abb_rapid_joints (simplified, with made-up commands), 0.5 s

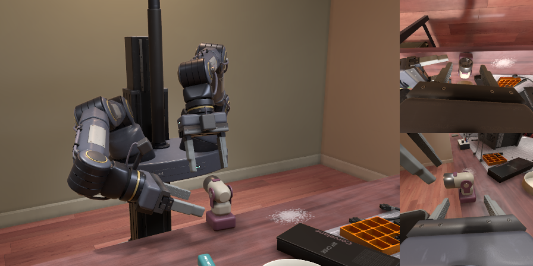R joints 19 73 2 20 43 93 78, 696 -222 65, 14 90 -41, 99 -16 0, 84. L joints -41 67 -11 40 -18 65 32, 635 -144 119, 39 -6 -92, 14 99 0, 66. Torso joints 364. Camera 1391 -569 402, -86 46 -23, 47 88 -1
T_ROB_R: MoveAbsJ [19.3,73.3,2.4,19.9,43.4,92.7,78.3], v10, fine, tool0;
T_ROB_R: g_MoveTo 84.0;
T_ROB_L: MoveAbsJ [-40.7,66.9,-10.6,39.6,-18.4,65.5,31.7], v10, fine, tool0;
T_ROB_L: g_MoveTo 66.5;
Set_torso [363.5];

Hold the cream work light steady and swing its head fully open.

T_ROB_R: MoveAbsJ [16.4,76.8,2.8,21.6,43.2,87.8,76.5], v150, fine, tool0;
T_ROB_L: MoveAbsJ [-40.8,67.6,-11.7,42.9,-19.6,59.1,33.4], v50, fine, tool0;
